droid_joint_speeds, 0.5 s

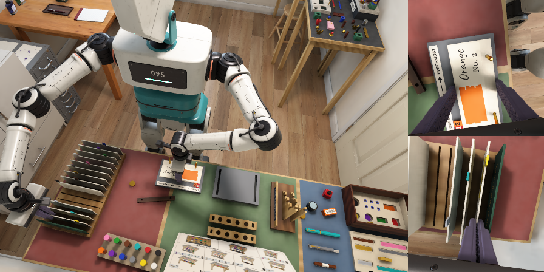R joints 81 33 -87 49 -94 84 -71, 609 -330 76, 0 0 -100, 100 -5 0, 2. L joints 96 30 -122 123 -102 63 4, 323 111 31, 0 -1 -100, -100 1 0, 80. Torso joints 386. Base. Camera 743 226 1032, -53 -4 -85, -16 99 5

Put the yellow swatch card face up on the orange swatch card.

[0.05, 0.03, 0.01, 0.05, 0.01, 0.05, 0.02, 1.00, 0.09, 0.00, 0.00, 0.04, 0.08, 0.00, 0.00, 0.28, 0.001, 0.000, 0.000, 0.000]
